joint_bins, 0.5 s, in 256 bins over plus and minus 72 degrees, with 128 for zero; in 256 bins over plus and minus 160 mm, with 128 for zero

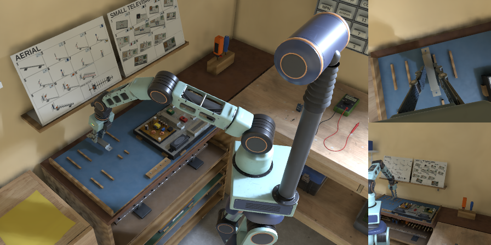R joints 9 67 -15 64 14 32 8, 722 -230 74, 30 -18 -94, -52 -86 0, 25. Torso joints 439. Base. Camera 173 936 1299, 9 -73 -68, -99 -14 1

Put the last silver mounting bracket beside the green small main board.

144 106 135 163 128 113 110 0 128 128 128 128
